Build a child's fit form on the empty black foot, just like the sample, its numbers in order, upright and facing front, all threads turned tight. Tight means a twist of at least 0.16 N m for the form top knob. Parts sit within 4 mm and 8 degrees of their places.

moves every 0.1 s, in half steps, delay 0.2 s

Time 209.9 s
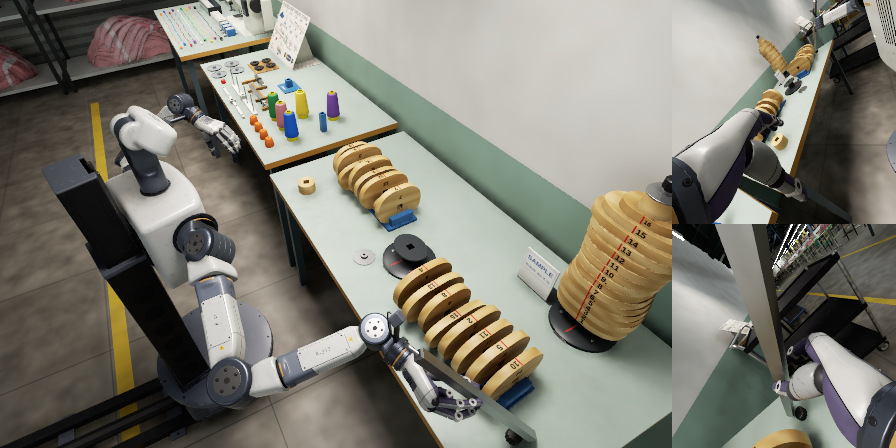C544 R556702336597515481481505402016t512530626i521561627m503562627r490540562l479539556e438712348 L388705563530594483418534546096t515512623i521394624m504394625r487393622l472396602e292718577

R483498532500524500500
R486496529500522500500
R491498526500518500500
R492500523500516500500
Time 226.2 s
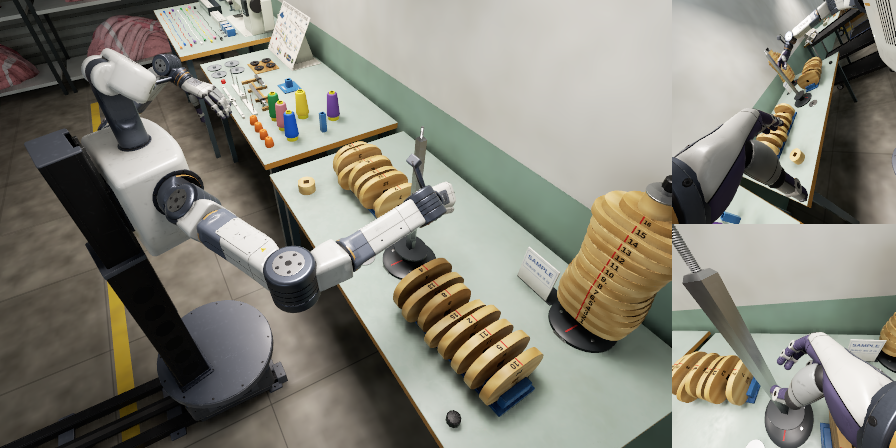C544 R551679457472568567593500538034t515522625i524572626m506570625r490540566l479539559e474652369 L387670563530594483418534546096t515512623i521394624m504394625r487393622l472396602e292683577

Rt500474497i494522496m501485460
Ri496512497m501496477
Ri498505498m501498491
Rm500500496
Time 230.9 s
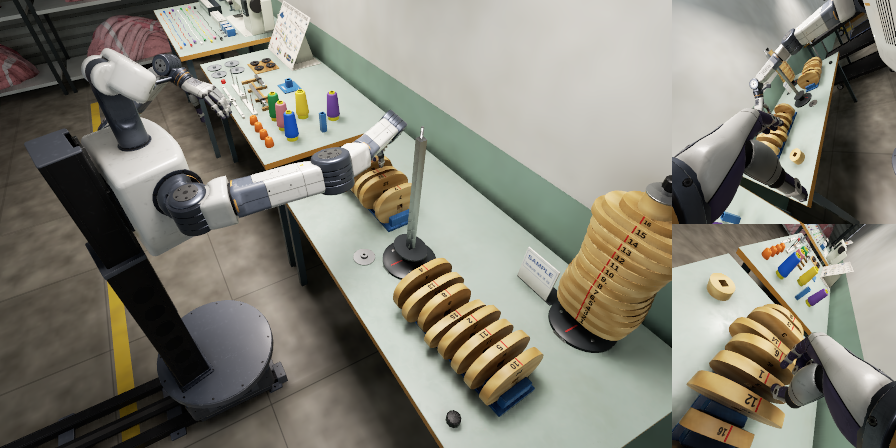C544 R527710544515598508453500588016t515525625i515568626m506544574r490540566l479539559e492651452 L387670563530594483418534546096t515512623i521394624m504394625r487393622l472396602e292684577

R502528499
R502534499
R500538500
R500538500
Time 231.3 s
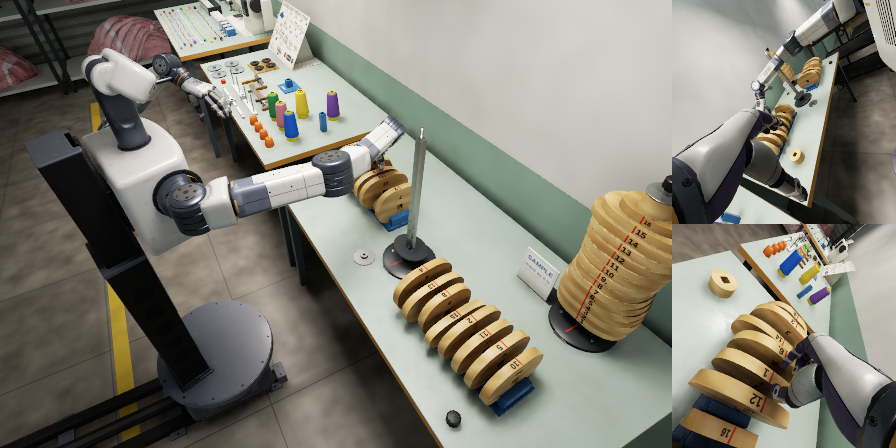C544 R527715544515599508453500588016t515525625i515568626m506544574r490540566l479539559e492654452 L388670563530594483418534546096t515512623i521394624m504394625r487393622l472396602e292684577

R500530500e498512504
R500520500e499504506
hold
R500502500
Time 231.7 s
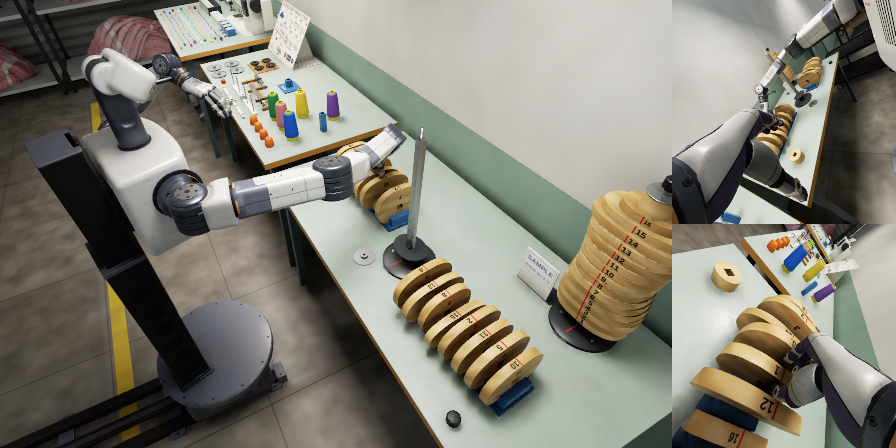C544 R527722544515599508453500588015t515525625i515568626m506544574r490540566l479539559e492657453 L388670563530594483418534546096t515512623i521394624m504394625r487393622l472396602e292684577

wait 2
Rt500506500i500494500
hold
Rt500506500i500493500
Rt500501499i500497499
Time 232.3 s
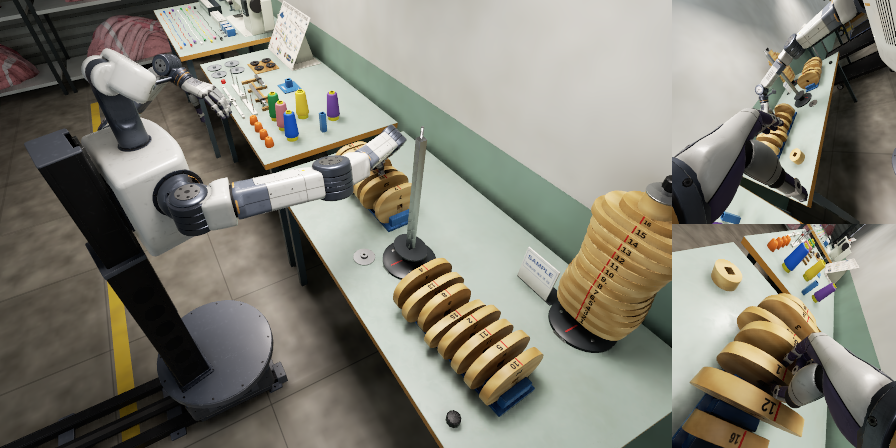C544 R527722544515598508453500588011t515528625i515565626m506544574r490540566l479539559e492657453 L387670563530594483418534546096t515512623i521394624m504394625r487393622l472396602e292683577

Rt501509497i502489496m500500499r500500499l500500499
Rt502517494i503482493m500500497r500500497l500500497
Rt502523492i503479492
Rm500500497r500500497l501501497
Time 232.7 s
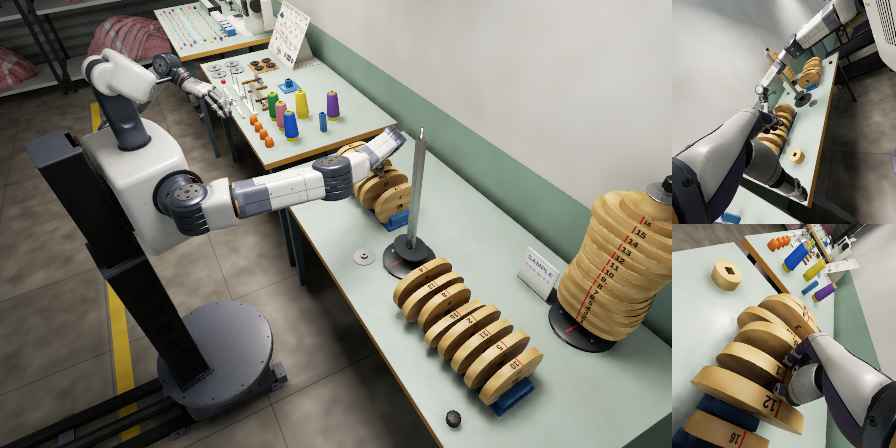C544 R527722544515599508453500588008t515530624i516562625m506544573r490540565l479539558e492658453 L388670563530594483418534546096t515512623i521394624m504394625r487393622l472396602e292684577

Rm500500497r500500497
Rt502521493m500500497r500500497l501501498
Rm500500497r500500497l500500498
hold
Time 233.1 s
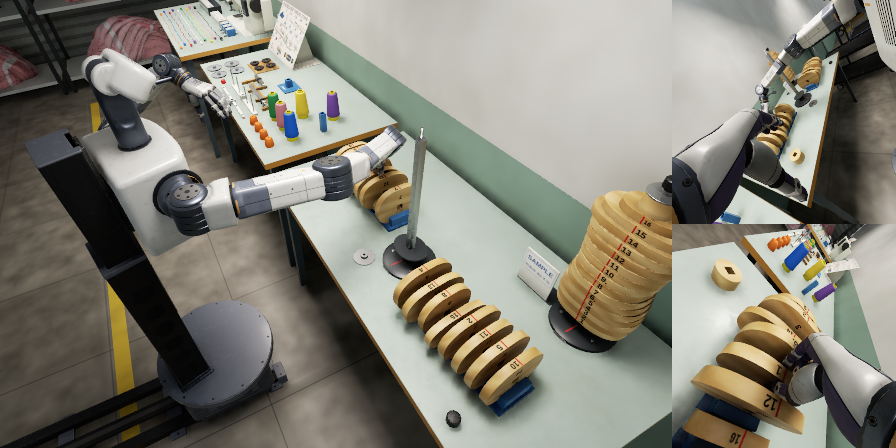C544 R527722544515599508453500588007t515531624i515562625m506544569r490540561l479540555e492658453 L388670563530594483418534546096t515512623i521394624m504394625r487393622l472396602e292683577

R500492500m500500497r500501497l500500498
R500480500
R500462500m500500497l500501498
R498448501m500500497r499501499
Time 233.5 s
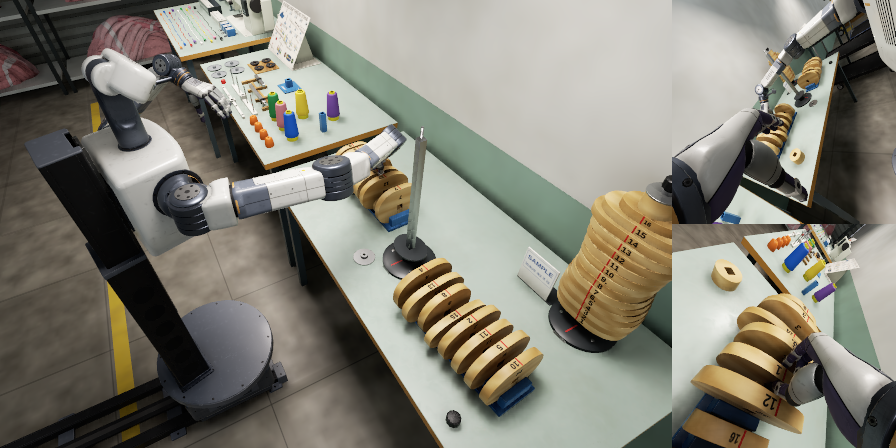C544 R527720544515598508453500588008t515531624i515562625m506544566r490541558l479540552e492657453 L388670563530594483418534546096t515512623i521394624m504394625r487393622l472396602e292684577

R498434501
R497424500e500456493
R493410497498500497500m500501499r500502499e499444491
R485394496495500496500e495436489
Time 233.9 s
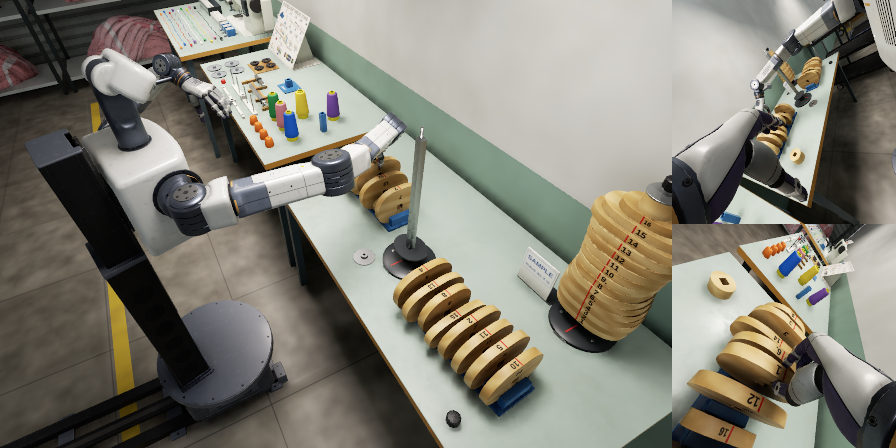C544 R527707544516598508453500588007t515531624i515562625m506544563r490542557l478541551e492650451 L388670563530594483418534546096t515512623i521394624m504394625r487393622l472396602e292683577

R475382493492500496500e490428490
R467382484488500494500e488424487
R458388476483496490500e482420486
R452394468477494485500e476418487
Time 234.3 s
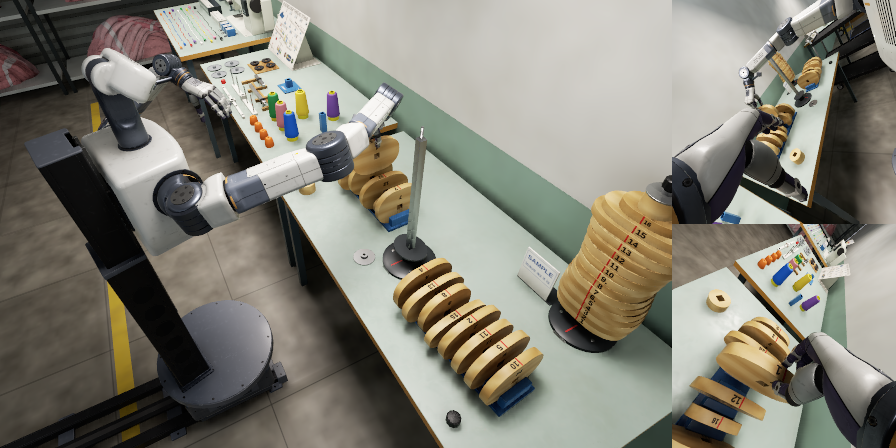C544 R522683542519598502454507588008t515531624i515562625m506545562r490543556l478541551e491635448 L388670563530594483418534546096t515512623i521394624m504394625r487393622l472396602e292684577

R451404459473490480500e472420488
R455418454471486476500e471430486
R462430451471482476500e470438489
R468440449473480475500
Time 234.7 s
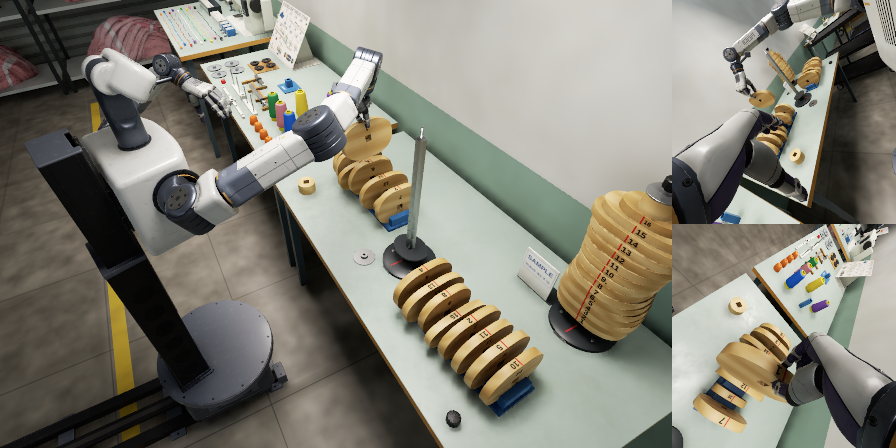C544 R513663533534593487450530581008t515531624i515562625m506545562r490543556l478541551e485618445 L387670563530594483418534546096t515512623i521394624m504394625r487393622l472396602e292684577

R476448449474480474500
R479450446474478474500
R483454446474478474500
R488456445477476475500e477462472
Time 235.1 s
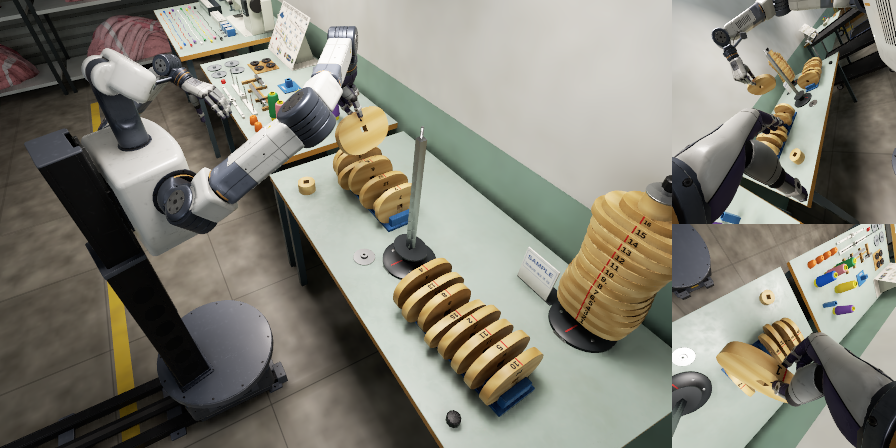C544 R508650521554581476447554565008t515531624i515562625m506545562r490543556l478541551e480607441 L388670563530594483418534546096t515512623i521394624m504394625r487393622l472396602e292684577

R494458443477476475500e478464466
R498458442479474473500e480470462
R501460443481474474500e483476456
R503460442481474474500
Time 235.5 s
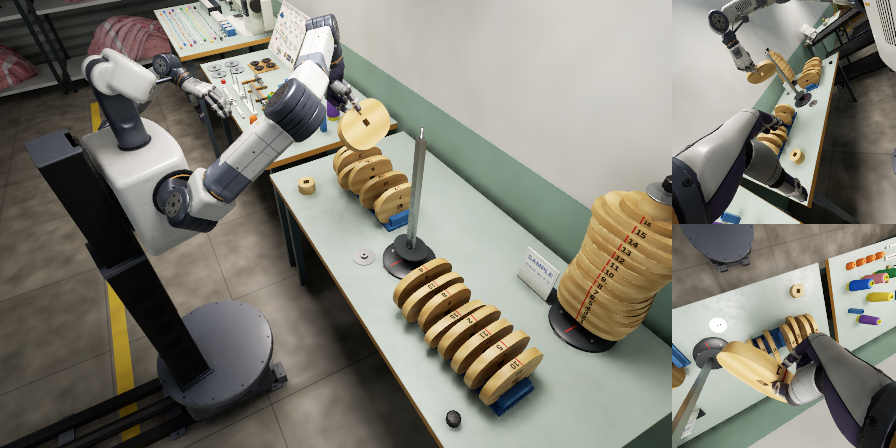C544 R507640509573564476450574545008t515531624i515562625m506545562r490543556l478541551e476600433 L388670563530594483418534546096t515512623i521394624m504394625r487393622l472396602e292684577

R507460441481472474500
R513460439484470474500
R517460438487470475500
R521460436487470475500e492502427
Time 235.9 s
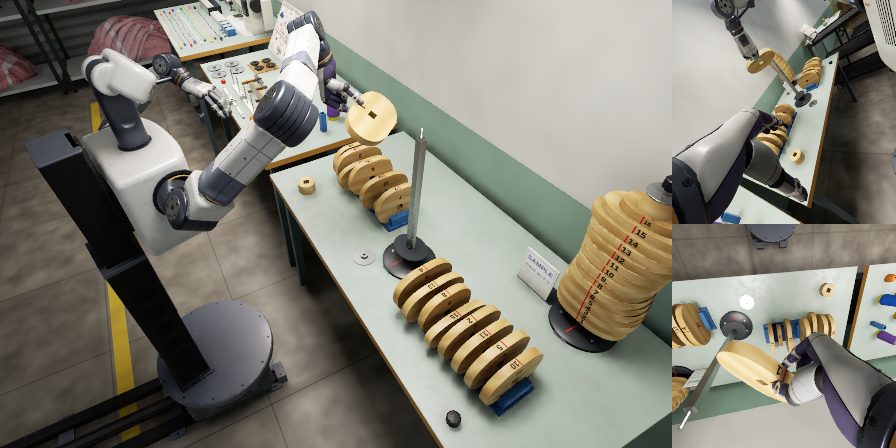C544 R509631496588546486458587525008t515531624i515562625m506545562r490543556l478541551e473598421 L387670563530594483418534546096t515512623i521394624m504394625r487393622l472396602e292684577

R525462435487468475500e493510421
R528462436490468475500e506532419
R535464436493466476500e514550419
R542466435495466479500e512560417
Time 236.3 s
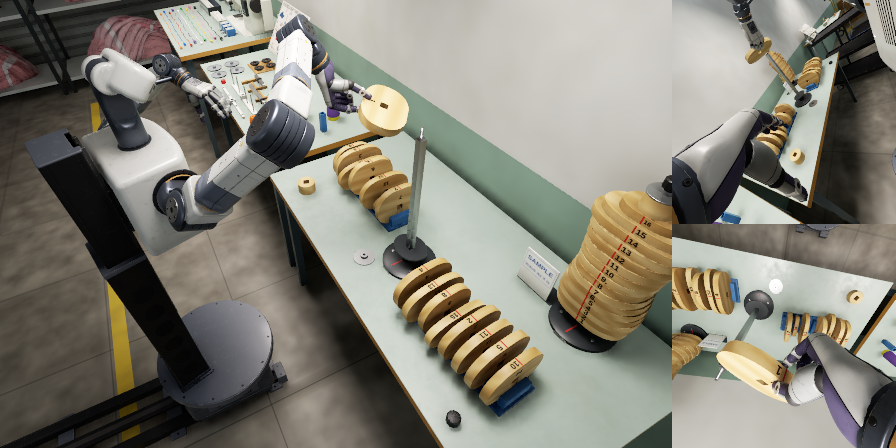C544 R515622483596528505471595508008t515531624i515562625m506545562r490543556l478541551e473601404 L387670563530594483418534546096t515512623i521394624m504394625r487393622l472396602e292684577

R548468436498464480500e515574421
R549472438500462480500
R553484440502462482500
R557498445503462483500
